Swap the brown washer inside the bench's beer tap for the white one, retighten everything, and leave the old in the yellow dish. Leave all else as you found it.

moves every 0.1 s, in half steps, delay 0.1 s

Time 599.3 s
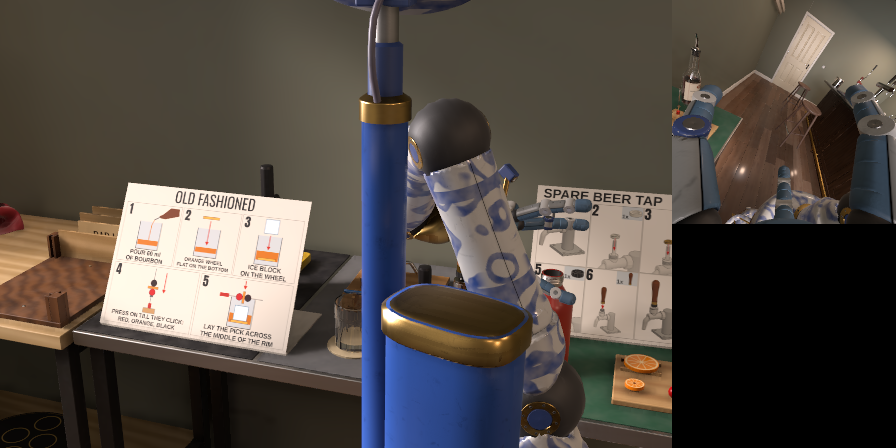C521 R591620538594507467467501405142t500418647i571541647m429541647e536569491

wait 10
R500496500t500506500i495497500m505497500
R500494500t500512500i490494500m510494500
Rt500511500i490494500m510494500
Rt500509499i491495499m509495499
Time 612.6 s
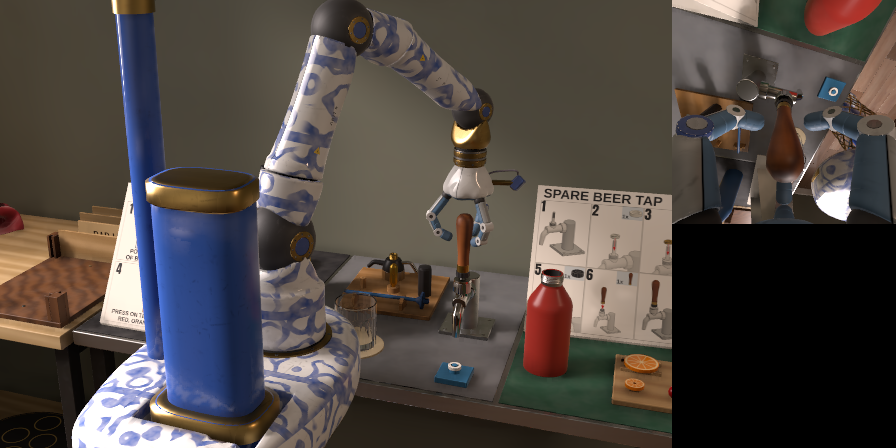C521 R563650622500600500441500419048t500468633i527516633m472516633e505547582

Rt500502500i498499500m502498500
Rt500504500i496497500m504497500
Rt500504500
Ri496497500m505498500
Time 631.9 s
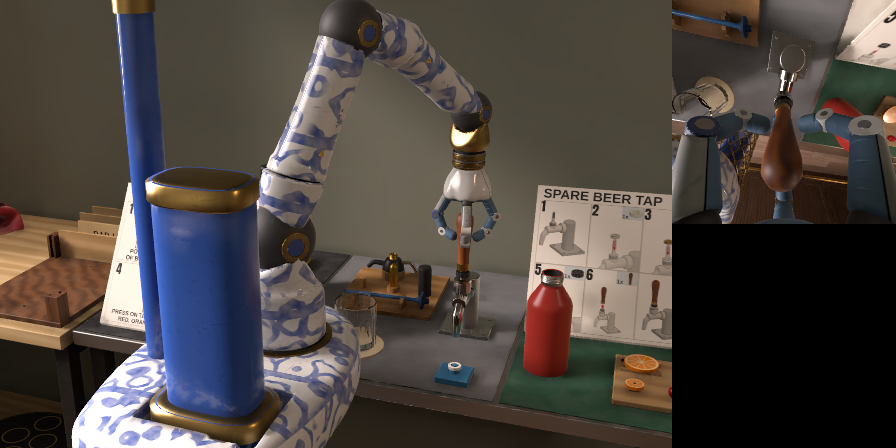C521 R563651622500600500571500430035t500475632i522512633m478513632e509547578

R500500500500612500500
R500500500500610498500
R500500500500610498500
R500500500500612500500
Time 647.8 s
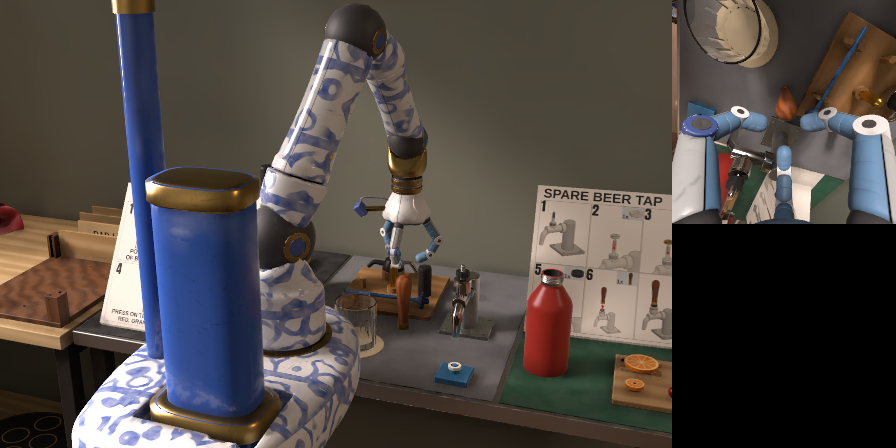C521 R537666639500600500560500580040t500472633i524514632m476514632e508549584

R516468491500598500500
R518472489500598500500
R520476487498598500500
R525480486498598500500
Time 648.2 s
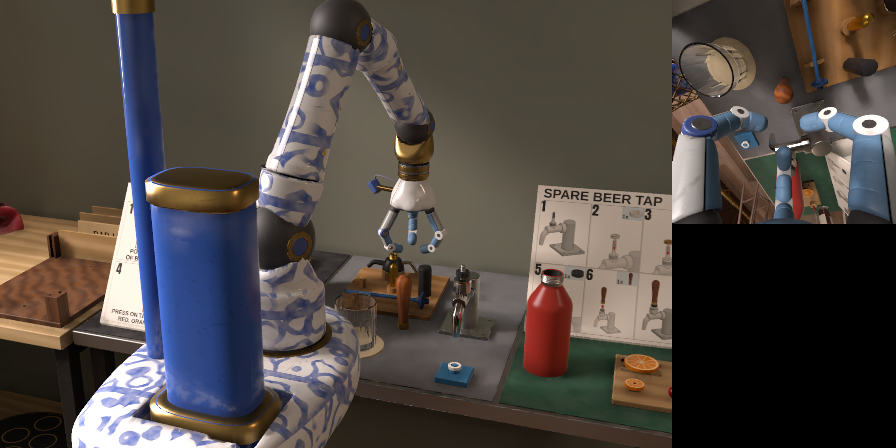C521 R540660637500600501595500530040t500472633i524514632m476514632e505547583

R525486484500598500500
R527490482500600500500e501498494
R527492482500598500500
R529496483498598500500
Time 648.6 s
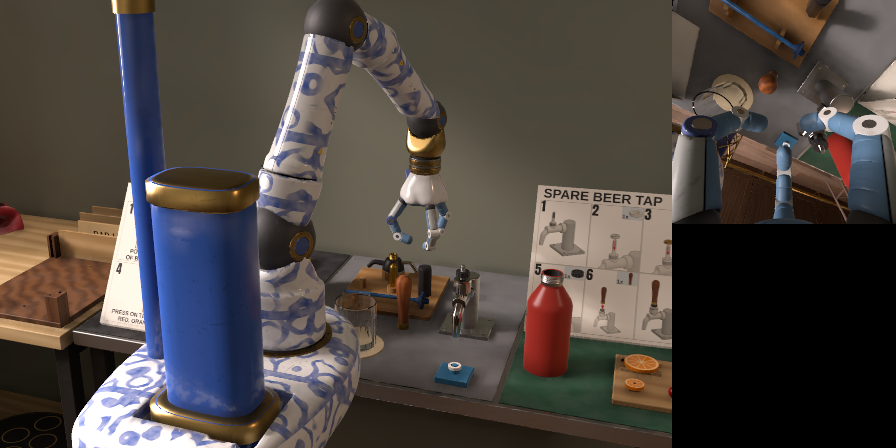C521 R546656633500600500587500451040t500472633i524514632m476514632e504546582

R527498482498598498500
R527500482498598498500
R530500481500598498500
R532502481500598500500
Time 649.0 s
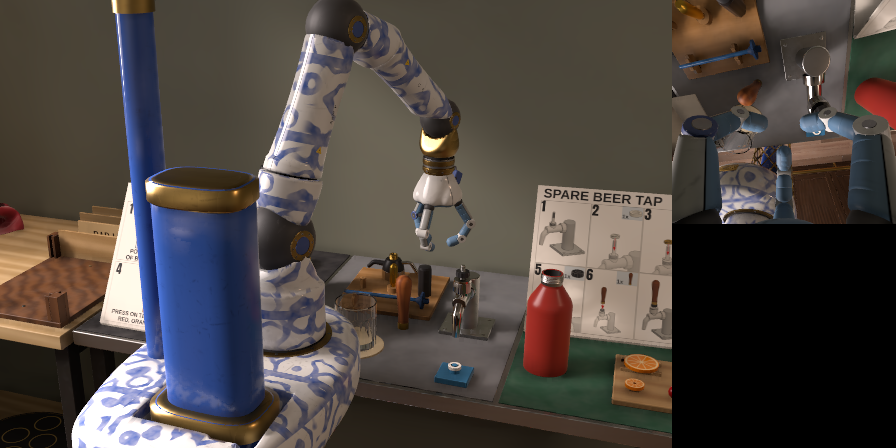C521 R551656630500600500542500409040t500472633i524514632m476514632e504547583

R532502481500598500500
R532504479500598500500
R532508479500594498500
R532514481498584498500
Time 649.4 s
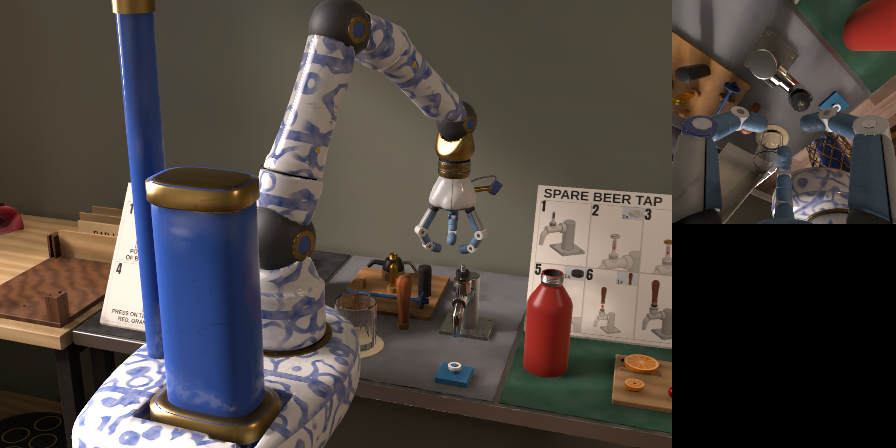C521 R558656625500600500472500404040t500472633i524514632m476514632e505548585

R525520486498566500500
R514524492500540500500e515508509
R503522496500518500500e512506502
hold
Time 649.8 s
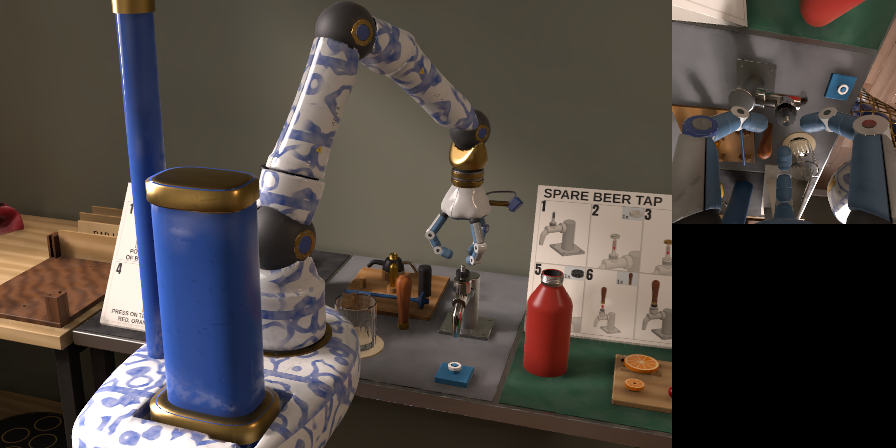C521 R563660622500600500430500428040t500472633i524514632m476514632e507549588

hold
hold
hold
R500514500
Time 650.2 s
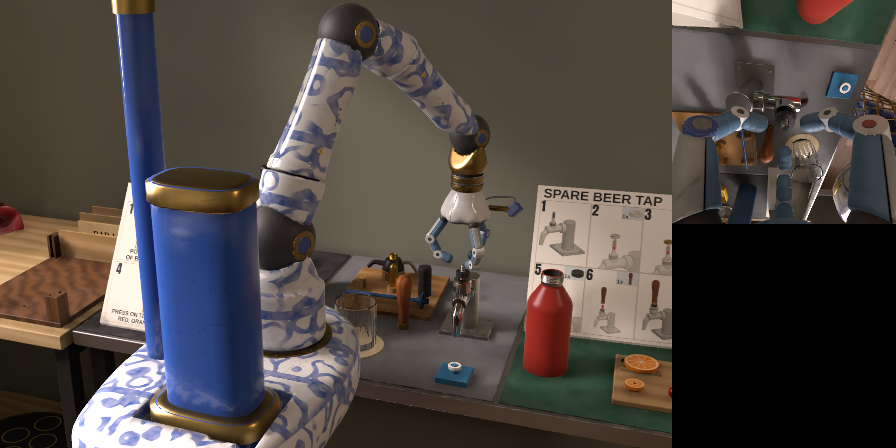C521 R563662622500600500429500430040t500472633i524514632m476514632e508550588

R500526500
R500532500
R500528500
R500516500
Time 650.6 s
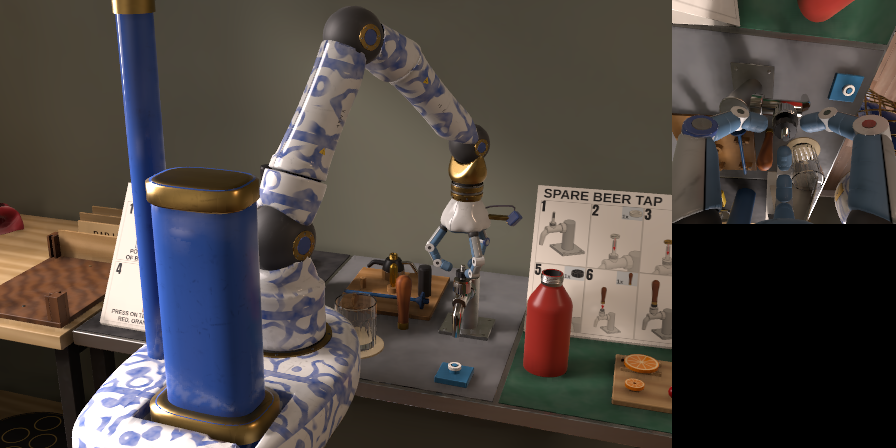C521 R563667622500600500429500430040t500472633i524514632m476514632e510551590

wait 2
Rt500503500i498499500m502499500
Rt500506500i496498500m504497500
Ri496498500
Rt500504500i496498500m504497500
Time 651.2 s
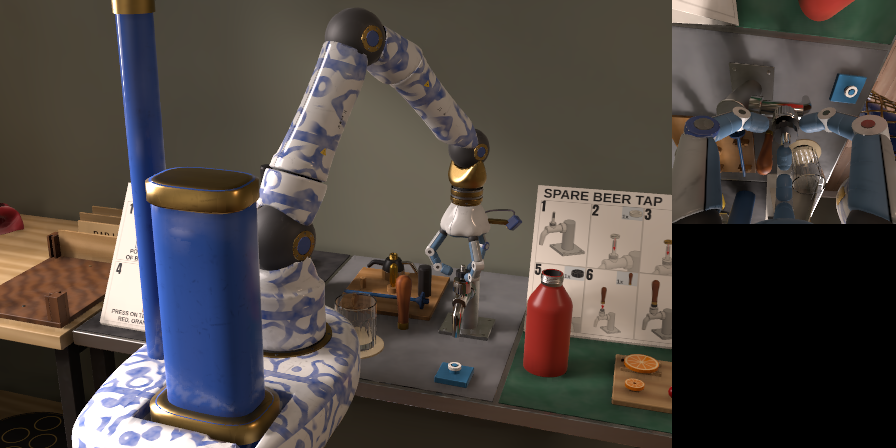C521 R563668622500600500429500430034t500476633i522512632m478513632e511552591

Rt500503500i496498500m504498500
Ri496498500m504498500
Rt500503500i496498500m504498500
Rt500503500i498499500m504498500
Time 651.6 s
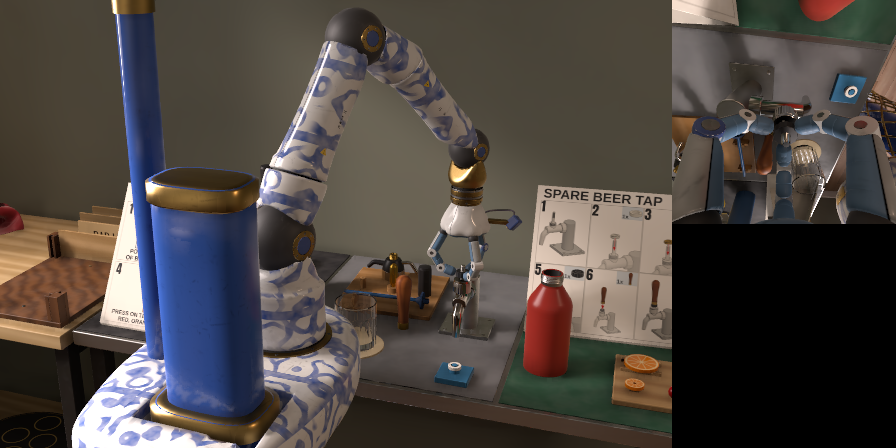C521 R563668622500600500429500430026t500479633i518511632m482510633e511552591

Rt500504500i501500500m500501500
Rt500504500m500500499
Rt500501499i496498498m504498498
Rt500504496i489494494m510494494
Rt500509493i484491489m516491489
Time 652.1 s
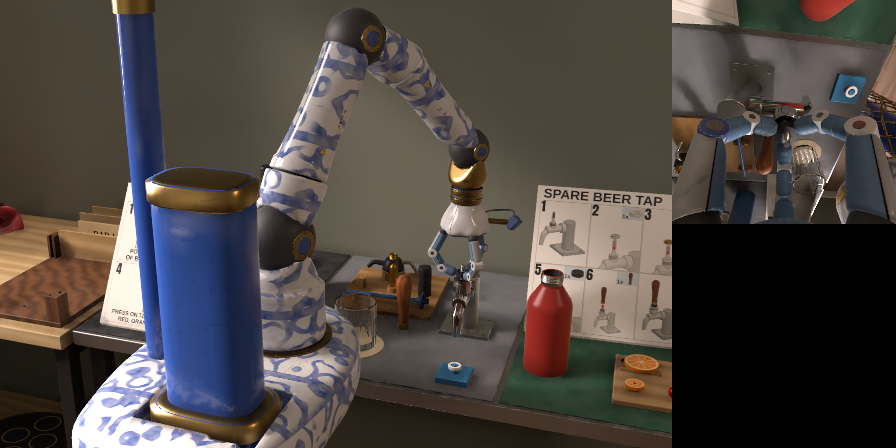C521 R563668622500600500429500430020t500483632i517509632m484509632e511552591

Rt500510492i483491488m517491488
Rt500510494i484492489
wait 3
R500500500500494500500
R500500500500488500500
R500500500500480500500
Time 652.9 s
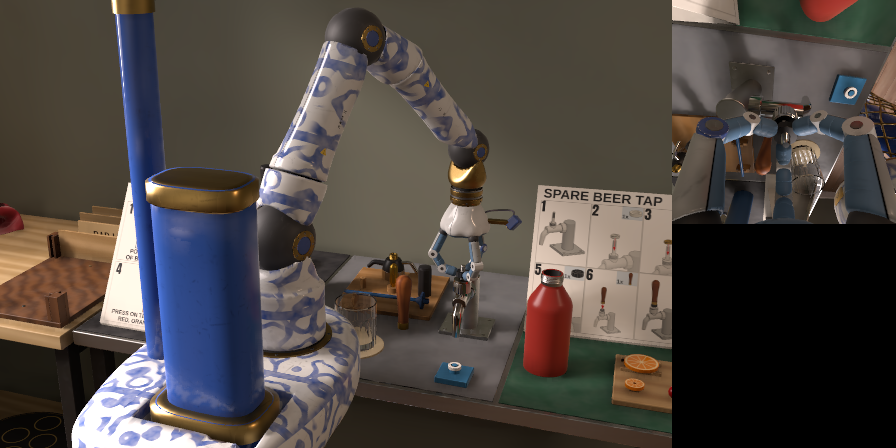C521 R563668622500600500431500428020t500483632i517509632m484508632e511552591

R500500500500474500500
R500498500500470500500
R500498500500468500500
R500500500500464500500
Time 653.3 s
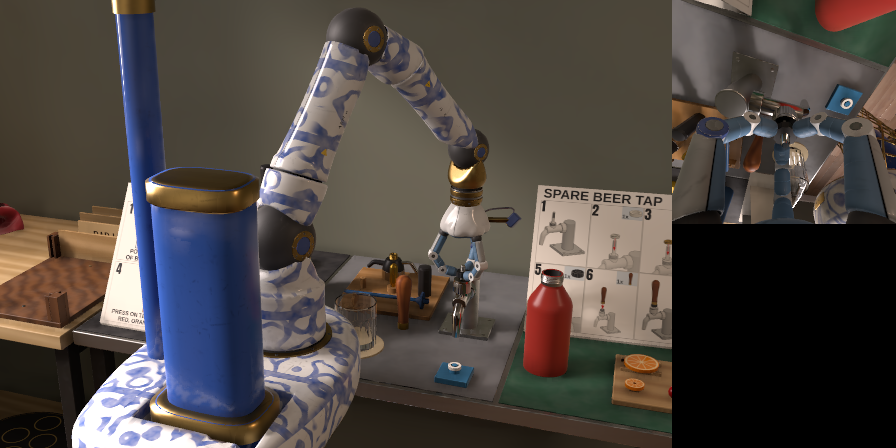C521 R563668622500600500446500416019t500483632i515511632m483507632e511552590

R500500500500462500500i487489489m519496489
R500500500500460500500
R500500500500460500500
R500500500500462500500
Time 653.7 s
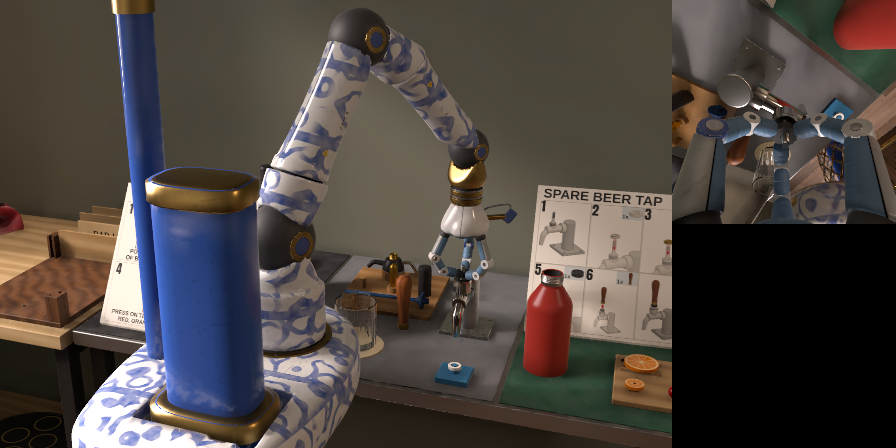C521 R563668622500600500471500404020t500483632i515512632m483506632e512552589

R500500500500464500500i487487489m519497489
R500500500500476500500
Rt500508495i488490491m516497491
Rt500507495i490491492m514497492
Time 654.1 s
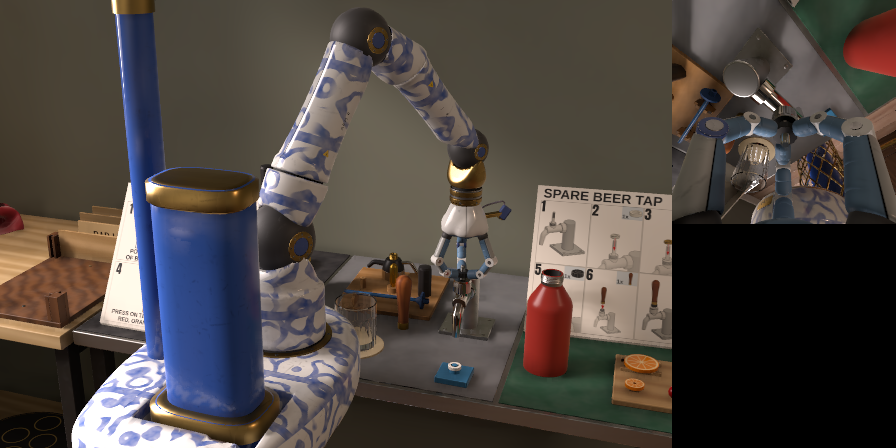C521 R563668622500600500491500400019t500483632i516510632m484508632e513552588

Rt500506496i491491493m513498493
R502500500500496500500t500507495i490491492m514497492
R502500500500474500500
R500500500502446500500
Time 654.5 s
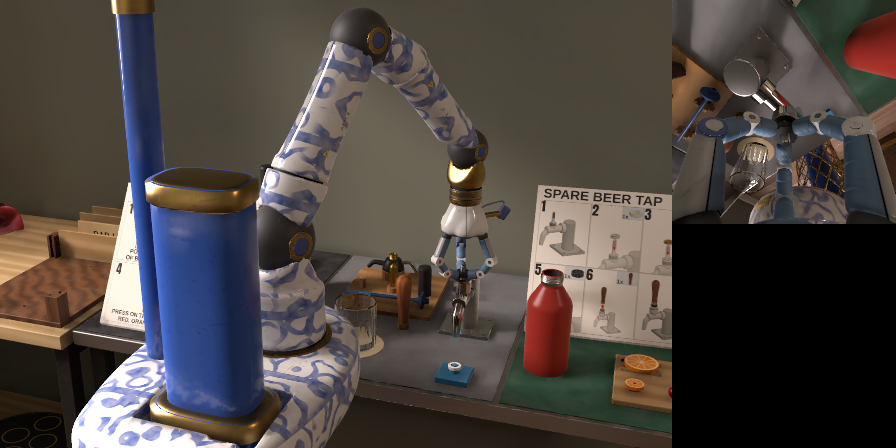C521 R563668622500600500494500400019t500483632i517509632m485509632e513552588

R500500500502416500500t500506496i490492493m512497493
R502498498500396500500e518500479
R502498498500388500500i491493493m511497494
R502498500500390502500t500505497i491493494
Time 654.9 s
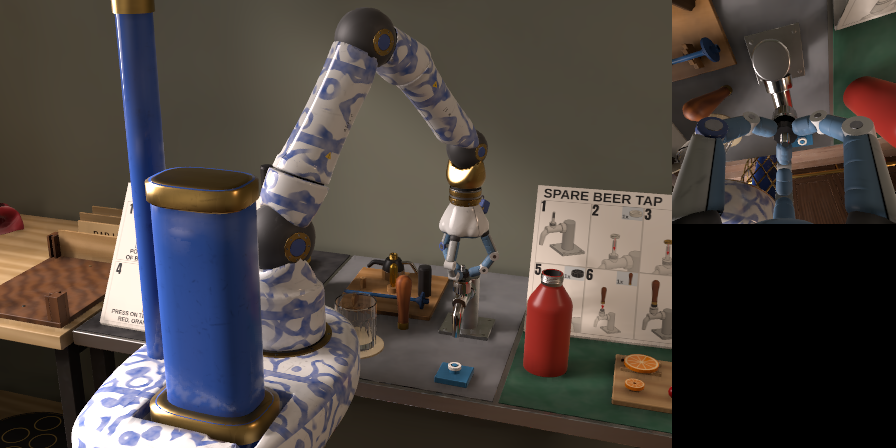C521 R563668622501600500563500422020t500483632i517509632m485509632e516551584

R502498500500390502500i491494494m510498495
R502498500500388500500
R502498500502386500500
R502498500502386502500e521504475
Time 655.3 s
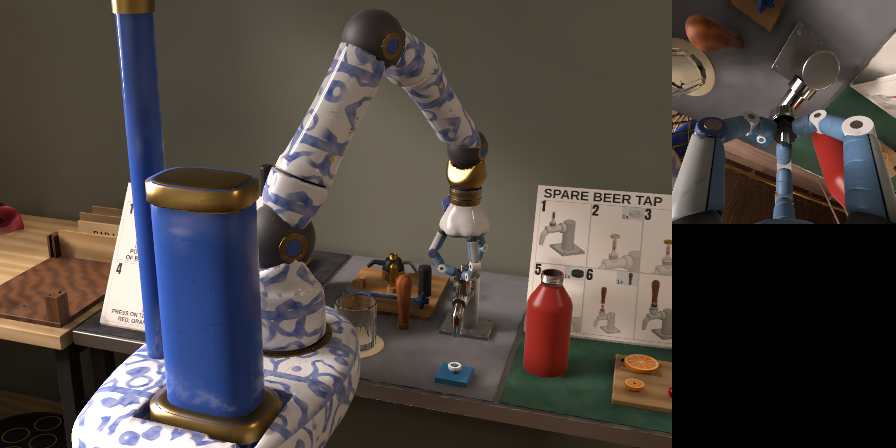C521 R563668622501600500598499482020t500483632i517509632m485509632e518552581

R502500500500388502500
R502498500500388500500
R502498502500386500500
R502498502500386500500
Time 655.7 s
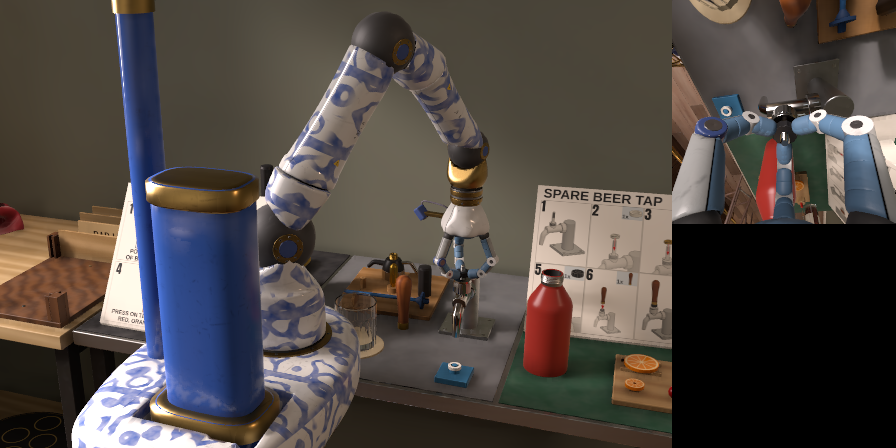C521 R563668622500600500580500560020t500483632i517508632m485509632e521552577

R502498502500388500500e523508473
R502498502500388502500
R502498500500388502500i491496494m509497495
R500498502500388500500
